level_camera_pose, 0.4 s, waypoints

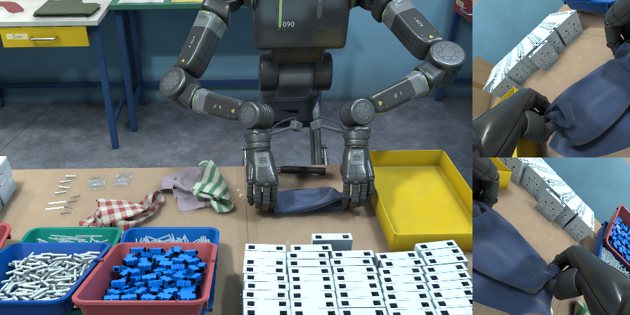R 72 782 1025, 0 100 0, 12 0 -99, 2, tips 16 43 122, 21 59 125, 4 60 125, -13 57 122, -29 59 110. L 276 780 1028, 0 100 0, 9 0 100, 2, tips 16 -43 121, 21 -60 124, 4 -60 124, -13 -59 122, -28 -61 110. Base. Camera 808, -1 53 85, 100 1 0
R518696506500600500512500401002t500500500i500500500m500500500r500500500l500500500 L569695507500600500509500600002t500500500i500500500m500500500r500500500l500500500 B500500500

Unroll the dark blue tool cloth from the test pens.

R518696506500600500512500401055t499469502i500522500m500523500r500525500l501525499 L569695507500600500509500600055t499531503i500478501m500478502r500477499l500477500
